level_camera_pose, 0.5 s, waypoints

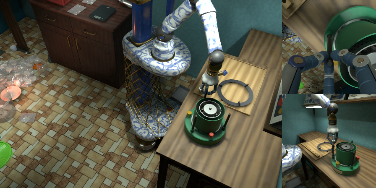R 366 1124 967, -1 100 -1, -14 -1 -99, 5, tips 0 -9 146, 10 6 146, -10 6 146. Base. Camera 1340, 0 76 65, 100 0 0
R591781492499600499486499401005t500500500i500500500m500500500 B500500500

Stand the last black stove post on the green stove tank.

R592784492499600499486499401002t500499500
